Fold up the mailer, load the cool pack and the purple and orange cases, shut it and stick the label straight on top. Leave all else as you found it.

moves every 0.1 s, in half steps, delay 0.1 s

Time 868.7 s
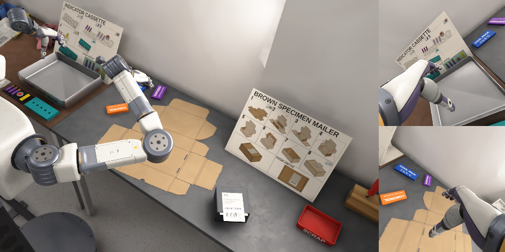C546 R459726510500600500557500582096t515488623i521606624m504606625r487607622l472604602e487707424 L358726576500600500443500418096t515512623i521394624m504394625r487393622l472396602e276724541

hold
R500496500 L500496500
R500488500e500486500 L500486500e500486500
R500474500e500472500 L500472500e500472500
R500460500e500460500 L500460500e500460500
R500450498e500454502 L500450500e504456501
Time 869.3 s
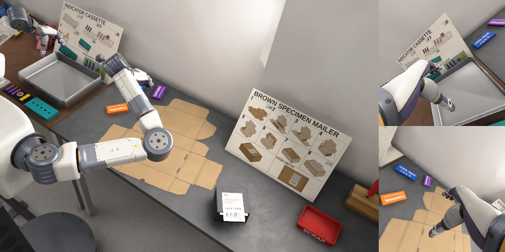C546 R459723510500600500557500582096t515488623i521606624m504606625r487607622l472604602e487705424 L358723576500600500443500418096t515512623i521394624m504394625r487393622l472396602e276721542

R500442500e500448502 L500442500e505450503
R500448500e500452502 L500448500e501452502
R500460500e500460500 L500460500e500460500
R500458500e500458500 L500460500e500460500
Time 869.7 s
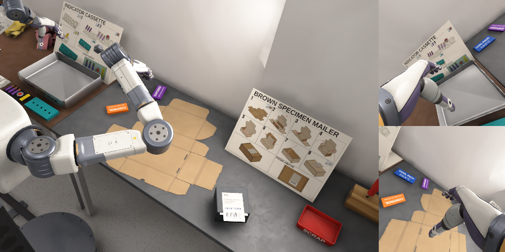C546 R459712510500600500558500582096t515488623i521606624m504606625r487607622l472604602e487695424 L358712576500600500443500418096t515512623i521394624m504394625r487393622l472396602e277712542

R500458500e500458500 L500460500e500458500
R500460500e500460500 L500460500e498460500
R500460500e500460500 L500460500e500460500
R500460500e500460500 L500460500e498460500
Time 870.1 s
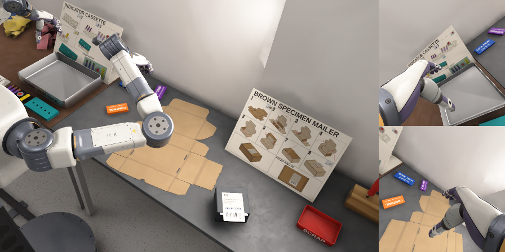C546 R459704510500600500558500582096t515488623i521606624m504606625r487607622l472604602e487687424 L358705576500600500443500418096t515512623i521394624m504394625r487393622l472396602e277704542

R500460500e500460500 L500462500e500460500
R500464500e500462500 L500464500e498462500
R500466500e500464500 L500464500e500464500
R500464500e500464500 L500464500e500464500
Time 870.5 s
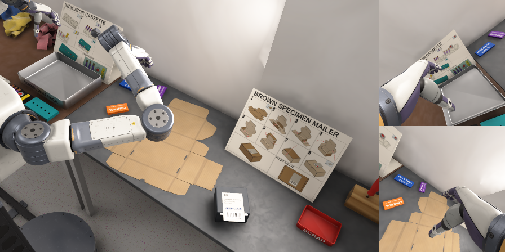C546 R459696510500600500557500582096t515488623i521606624m504606625r487607622l472604602e487679424 L358697576500600500443500418096t515512623i521394624m504394625r487393622l472396602e277696542

R500464500e500464500 L500464500e500464500
R500464500e500464500 L500466500e500464500
R500472500e500468500 L500472500e497468497
R500484500e500478498 L500484500e495476497
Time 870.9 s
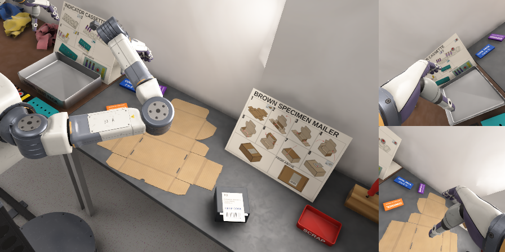C546 R459689510500600500557500582096t515488623i521606624m504606625r487607622l472604602e487672424 L358690576500600500443500418096t515512623i521394624m504394625r487393622l472396602e277689542

hold
hold
hold
hold
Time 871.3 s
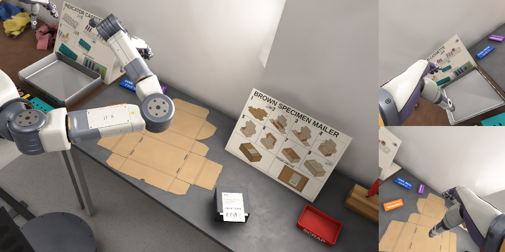C546 R459687510500600500558500582096t515488623i521606624m504606625r487607622l472604602e487669424 L358688576500600500443500418096t515512623i521394624m504394625r487393622l472396602e276686542

hold
B500499500
B500494502
B500485504
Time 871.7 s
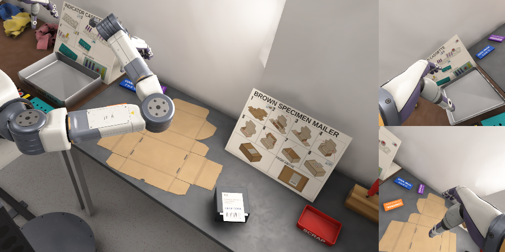C546 R459687510500600500557500582096t515488623i521606624m504606625r487607622l472604602e487669424 L358688576500600500443500418096t515512623i521394624m504394625r487393622l472396602e276686542

B500475507
B500466509
B500458511
B499451513
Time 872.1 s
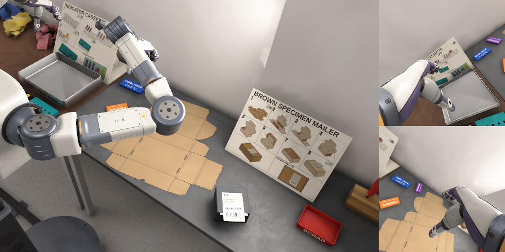C546 R466687506500600500556500583096t515488623i521606624m504606625r487607622l472604602e495669421 L364688569500600500445500417096t515512623i521394624m504394625r487393622l472396602e282686534

B498444515
L500498498 B498439517
B498436518
B496434518
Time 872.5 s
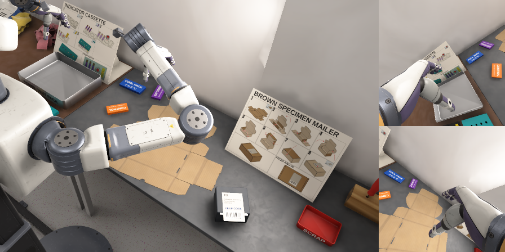C546 R483687496500600500551500586096t515488623i521606624m504606625r487607622l472604602e514669413 L377688554500600500449500414096t515512623i521394624m504394625r487393622l472396602e296686517

B494432519
B494433519
B494435518
B493437517
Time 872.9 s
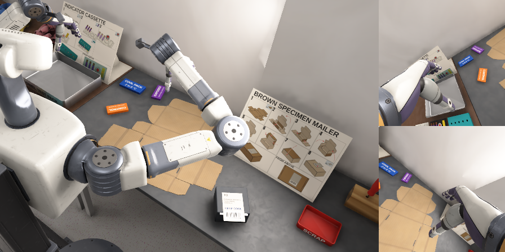C546 R502687484500600500546500589096t515488623i521606624m504606625r487607622l472604602e538669404 L393687537500600500454500411096t515512623i521394624m504394625r487393622l472396602e314686495

B492441516
B492446515
B493453513
B493460511
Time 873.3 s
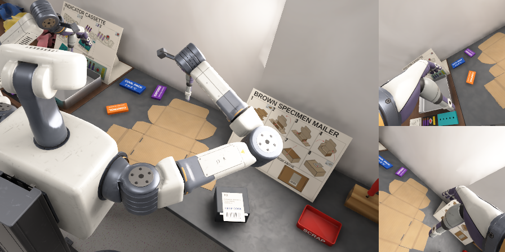C546 R518687474500600500542500591096t515488623i521606624m504606625r487607622l472604602e558669396 L407687521500600500458500409096t515512623i521394624m504394625r487393622l472396602e331686476

B494469509
B496478506
B497486504
hold
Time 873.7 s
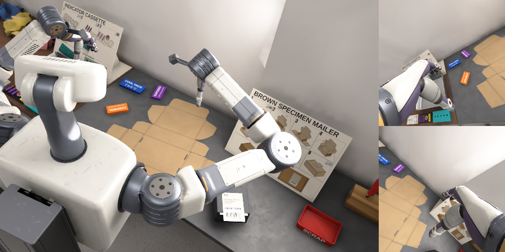C546 R526687469500600500540500592096t515488623i521606624m504606625r487607622l472604602e570669391 L414687514500600500460500408096t515512623i521394624m504394625r487393622l472396602e340686465

hold
hold
hold
hold
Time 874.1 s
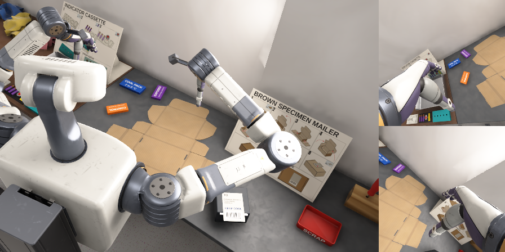C546 R525687470500600500540500592096t515488623i521606624m504606625r487607622l472604602e571669391 L413688514500600500460500408096t515512623i521394624m504394625r487393622l472396602e340686464

hold
hold
hold
hold
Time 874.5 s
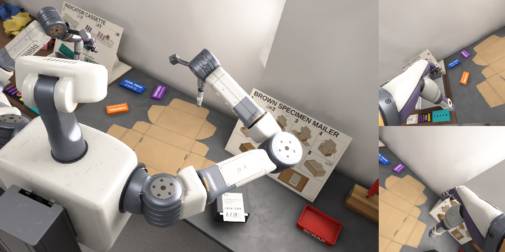C546 R526687469500600500540500592096t515488623i521606624m504606625r487607622l472604602e571669391 L413687513500600500460500408096t515512623i521394624m504394625r487393622l472396602e340686464

Lm500502500
Li498500500m500519499r500511501l500502501
Li496500500m500544485r500542494l502524507
Li495500500m501556462r502564467l506554496
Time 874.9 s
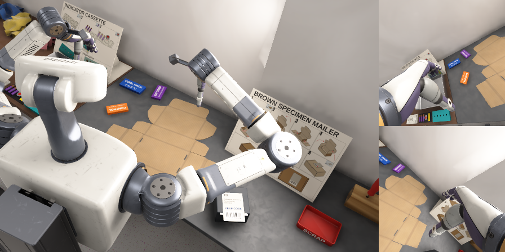C546 R526687469500600500540500592096t515488623i521606624m504606625r487607622l472604602e571669391 L413688513500600500460500408096t515512623i520394624m504405625r488400622l472397603e340686464

Lm502542456r503552448l507562468
Li498500500m502519468r502524453l504539454
hold
Lm501501493r500500493l500499484
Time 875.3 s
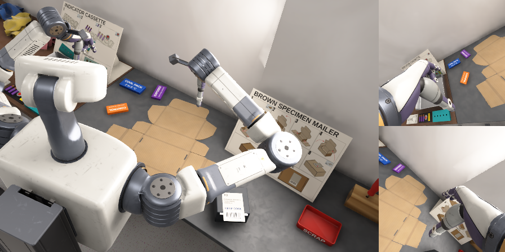C546 R526687469500600500540500592096t515488623i521606624m504606625r487607622l472604602e571669391 L413688513500600500460500408071t515512623i516396624m506456580r490460571l478462570e340686464

Lm500500495r500500498l501500495
Rm500498500 Lr500500498l501501497
Ri498500500m500481499r500489501l500498501 Ll501500498
Ri496500500m500456485r500458494l502476507
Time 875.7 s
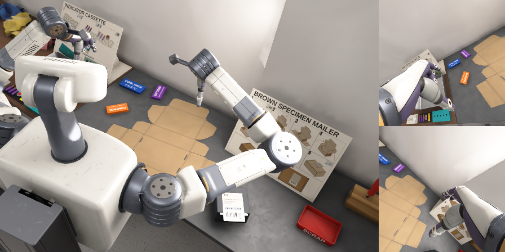C546 R526687469500600500540500592096t515488623i521606624m504605625r487606622l472604602e571669391 L413688513500600500460500408072t515512623i516395624m506456574r490460567l479461561e340686464

Ri495500500m502444462r502436467l506446496
Rm502458456r503448447l507438468
Ri498500500m502481468r502475456l504461454
hold
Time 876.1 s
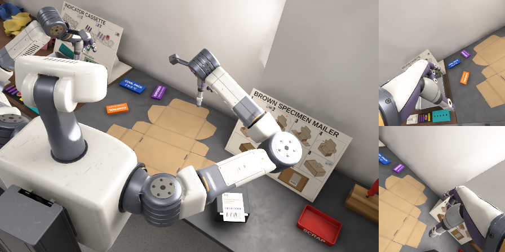C546 R526687469500600500540500592072t515488623i516604624m506546586r490540581l478542588e571669391 L413688513500600500460500408072t515512623i516395624m506456574r490460566l479461560e340686464

Rm500499493l500501483
Rm500500495r500501495l501500494
hold
R496506501500500502500r500500498
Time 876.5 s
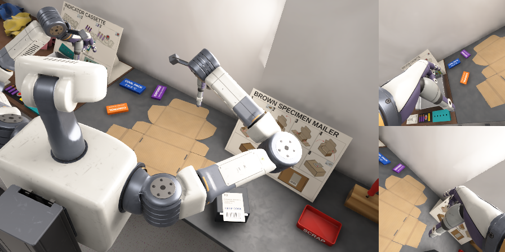C546 R526687469500600500540500592072t515488623i516605624m506544575r490540568l479539560e571669391 L413688513500600500460500408072t515512623i516395624m506456574r490460566l479461560e340686464

R489512503500500506500r500500499
R480522505501500513500e500510500
R471528507502498517500e500512498
R461536509502500523500e500516498
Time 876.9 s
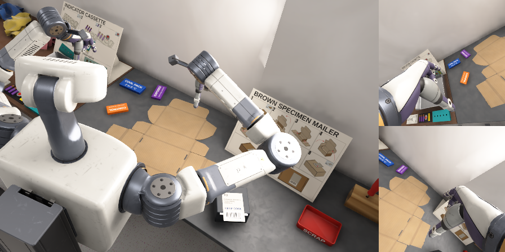C546 R523690470494600500540502592072t515488623i516605624m506544574r490540567l479539560e571670391 L413688513500600500460500408072t515512623i516395624m506456574r490460566l479461560e340686464

R453544507501500529500e501520496
R443552504501500535500e502524492
R435554502500502541500e502528492
R426558500497504547500e499534496
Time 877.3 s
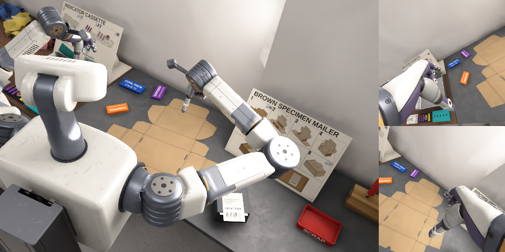C546 R512699471474596501538510592072t515488623i516605624m506544574r490540567l479539560e571674390 L413688513500600500460500408072t515512623i516395624m506456574r490460566l479461560e340685464

R419560496495506552500e500536494
R412556490491510560500e500538490
R408554481488512565500e499542487
R407548477482516570500e500544484
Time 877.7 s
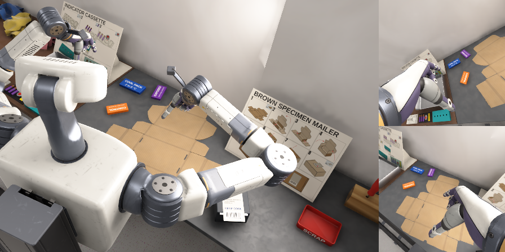C546 R494710470440580499536528589072t515488623i516605624m506544574r490540567l479539560e571681389 L413688514500600500460500408072t515512623i516395624m506456574r490460566l479461560e340686464

R406544470479518577500e499546479
R407534466474522580500e497548479
R414526466466526584500e498548477
R422518464460528587500e496548474
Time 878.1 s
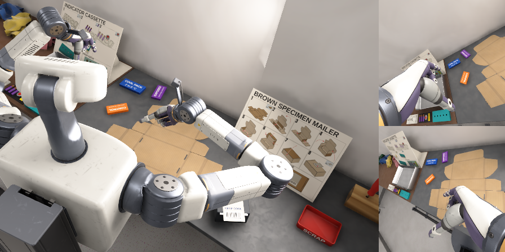C546 R474716464408539500524558577072t515488623i516605624m506544574r490540567l479539560e570690386 L413688513500600500460500408072t515512623i516395624m506456574r490460566l479461560e340686464

R433512465453532589500e495548472
R444506467448534592500e493550469
R457498473443536595500e491550469
R473486483442536599500e488550472
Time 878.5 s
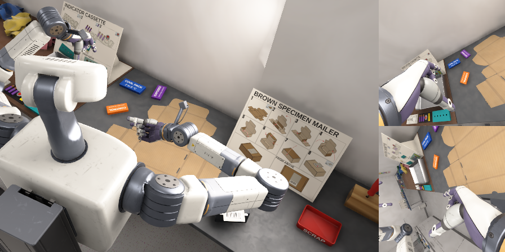C546 R460716458404480519492586550072t515488623i516605624m506544574r490540567l479539560e569700381 L413688513500600500460500408072t515512623i516395624m506456574r490460566l479461560e340686464

R486466497443538603500e487548478
R500442516444538610500e477554486
R517422531446536616500e470554497
R537418542449536621500e464556503
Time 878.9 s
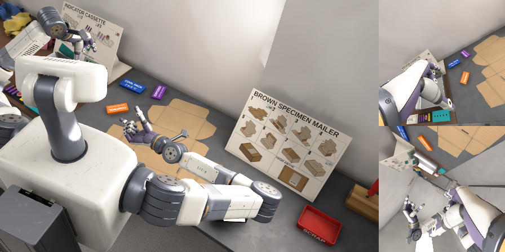C546 R460706460446438557439575524072t515488623i516606624m506544574r490540567l479539560e566709377 L413687513500600500460500408072t515512623i516395624m506456574r490460566l479461560e340686464

R554426547450534624500e460556504
R569448544452534624500e455556505
R577474538452532624500e454556503
R580500526453532622500e452556500
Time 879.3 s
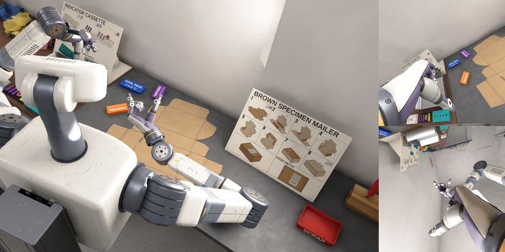C546 R474694470516448584405514527072t515488623i516606624m506544574r490540567l479539560e559720378 L413688513500600500460500408072t515512623i516395624m506456574r490460566l479461560e340686464

R576524517456532617500e451552498
R569546505457534613500e449550498
R559560494459536607500e450546496
R548570483460536601500e450544496
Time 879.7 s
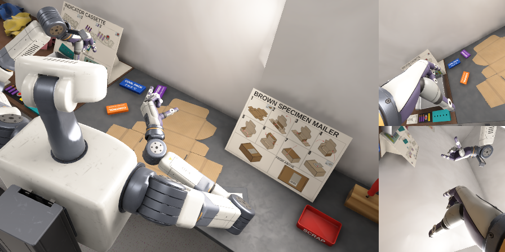C546 R491702473555506583427455552072t515488623i516606624m506544574r490540567l479539560e550730377 L413688513500600500460500408072t515512623i516395624m506456574r490460566l479461560e340686464

R535574474464538596500e450540494
R523576465464538586500e451538492
R515574458465538580500e452534492
R505570454468536570500e457530491
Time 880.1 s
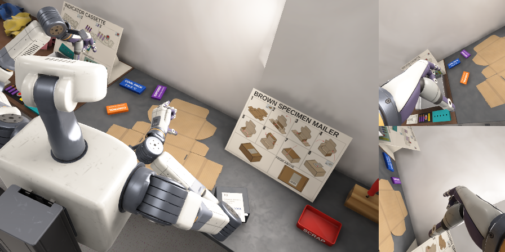C546 R497720466551562560480441578072t515488623i516606624m506544574r490540567l479539560e541738375 L413688513500600500460500408072t515512623i516395624m506456574r490460566l479461560e340686464

R500564451468534562500e459526492
R494556449470532554500e461522492
R490550450471532548500e465520493
R489542452473528541500e468518496
